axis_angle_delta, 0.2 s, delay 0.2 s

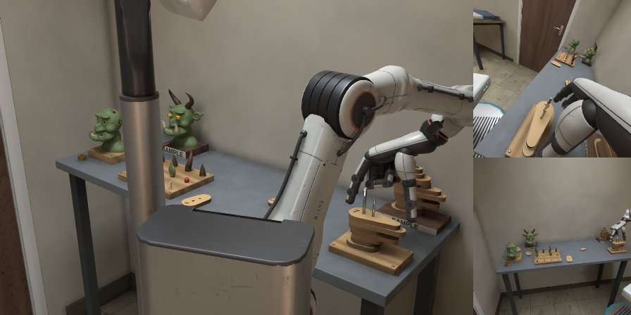R 489 -144 983, -24 10 -96, 38 92 0, 93, tips 21 -13 176, 21 141 178, 9 63 91, -15 60 81, -31 59 73. Base. Camera -666 -186 1513, 89 30 -35, 32 -95 -1

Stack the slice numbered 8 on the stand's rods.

position: 4.1 -1.6 2.5; rotation: 0.28 0.59 -0.76 11.8; gripper: 9.9; thumb: 0.0 -0.3 -0.1; index: 0.0 0.6 -0.2; middle: 0.0 -0.2 1.4; ring: 0.0 -0.2 1.0; little: 0.0 -0.2 0.7
base: 0.0 0.0 0.0
